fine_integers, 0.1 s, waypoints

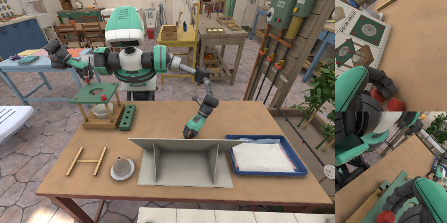R 292 -241 258, 4 0 -100, -18 98 -1, 18, tips 16 28 124, 24 60 125, 7 62 125, -10 43 56, -22 42 51. L 554 383 20, 5 -1 -100, -57 82 -3, 44, tips 15 -17 124, 23 -76 125, 6 -76 125, -10 -40 66, -21 -39 60. Base. Camera 1163 283 696, -77 -3 -63, -2 100 -3
29249,-24083,25756,-2783,30909,-32,1767,1567,2833,12422,2379,6010,12549,666,6192,12501,-995,4323,5565,-2174,4154,5094,55351,38334,1994,-9331,29556,-344,4399,1466,-1739,12438,2341,-7643,12513,604,-7634,12524,-977,-3989,6625,-2147,-3870,5975,0,0,0

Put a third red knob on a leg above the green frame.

29236,-24076,25797,-2784,30907,-36,201,1881,5040,11718,2136,4811,12129,612,5143,12048,-1027,4267,5580,-2112,4081,5125,55332,38344,2084,-9328,29554,-343,4162,1463,-2002,12437,2343,-7439,12512,603,-7389,12524,-984,-3987,6562,-2126,-3867,5983,-54,1,1
